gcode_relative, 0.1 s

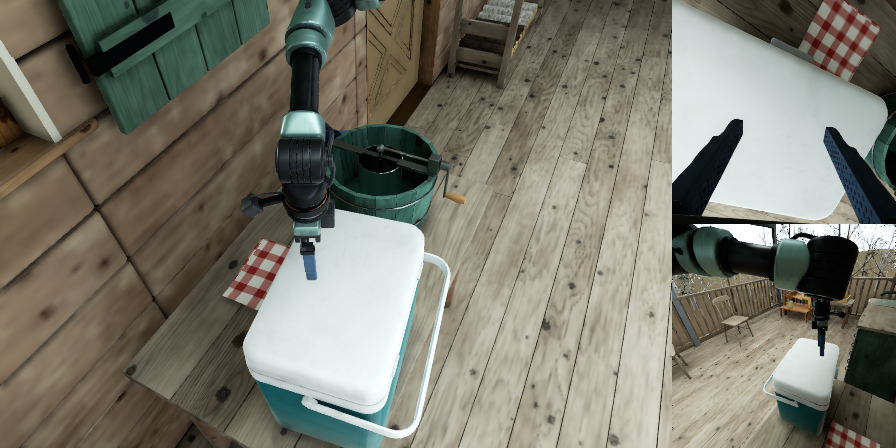R 397 -205 418, -13 -12 -98, -87 -46 17, 80. Camera 812 106 1055, -57 -35 -74, -47 88 -6

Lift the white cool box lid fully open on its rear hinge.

G91 G1 X3.4 Y-19.1 Z-2.6 A2.2 B-0.8 C-3.3 S80.0
